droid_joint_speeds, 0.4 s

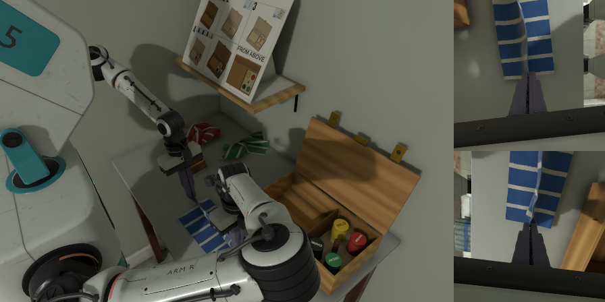R joints 113 34 -122 113 -78 66 -22, 408 -146 87, 0 0 -100, 100 5 0, 2. L joints 114 33 -123 115 105 -55 -15, 397 95 87, 1 -17 -99, -100 -5 0, 2. Torso joints 321. Base. Camera 143 -538 818, 41 65 -64, 82 -58 -5

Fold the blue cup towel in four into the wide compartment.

[-0.06, 0.01, -0.11, 0.19, -0.19, -0.14, 0.21, 1.00, -0.05, -0.03, -0.12, 0.18, -0.23, 0.17, 0.25, 1.00, -0.002, 0.000, 0.000, 0.000]
